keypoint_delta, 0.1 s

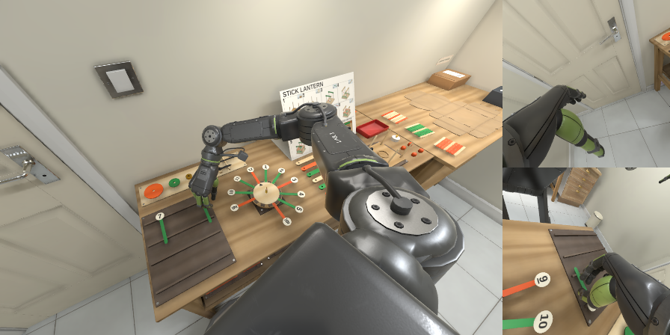R -138 552 344, -1 100 -3, -40 -4 -92, 13, tips 15 33 124, 24 62 125, 6 61 125, -10 40 65, -21 39 59. L -570 263 -174, 0 100 0, 66 0 -75, 96, tips 15 12 123, 21 -106 124, 4 -106 125, -13 -107 122, -28 -104 102. Base. Head -41 48. Camera 607, 0 74 67, 100 0 0

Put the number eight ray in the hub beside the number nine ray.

R484500503501501490486500511t500502499i500500500m500499500r500500499l500500500 L500500500 B500500500
